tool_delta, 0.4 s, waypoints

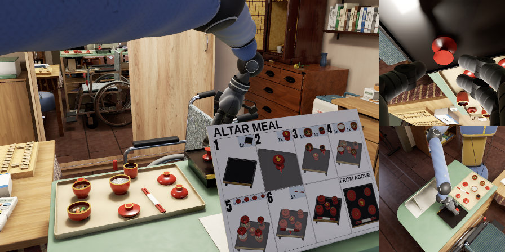R 71 382 987, -40 91 9, -14 4 -99, 43, tips 0 -33 177, 15 32 178, -15 32 178. Base. Camera 502, 0 33 95, 100 0 0

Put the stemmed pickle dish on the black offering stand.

R508500518503493517500t500500500i500500500m500500500 B500500500
